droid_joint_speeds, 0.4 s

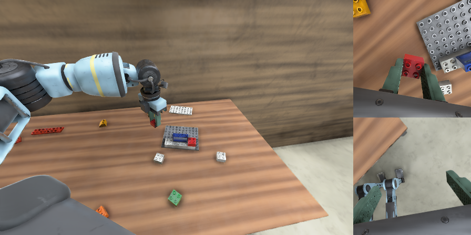R joints 140 79 -81 131 -71 106 -125, 362 -350 201, 1 0 -100, 0 -100 0, 110. L joints 132 46 -100 96 -84 86 27, 552 256 86, -1 0 -100, -38 -93 0, 30. Torso joints 308. Base. Head 21 42. Camera 222 30 455, 69 27 -67, 36 -93 0

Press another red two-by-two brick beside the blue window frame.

[0.01, 0.00, 0.01, 0.00, 0.01, 0.01, 0.00, 0.00, 0.07, -0.13, 0.03, 0.21, 0.05, 0.03, -0.91, 1.00, -0.005, 0.000, 0.000, 0.000, 0.00, 0.00]
